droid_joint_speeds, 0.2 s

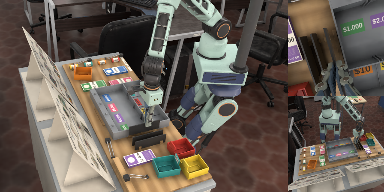R joints -28 45 33 98 -32 46 53, 348 410 94, 1 1 -100, 40 -92 0, 3. Torso joints 384. Base. Camera 453 1570 1103, -5 -80 -60, -100 2 7

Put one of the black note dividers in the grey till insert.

[0.35, -0.23, 0.08, 0.05, 0.12, 0.13, -0.34, 1.00, -0.001, 0.000, 0.000, 0.00]
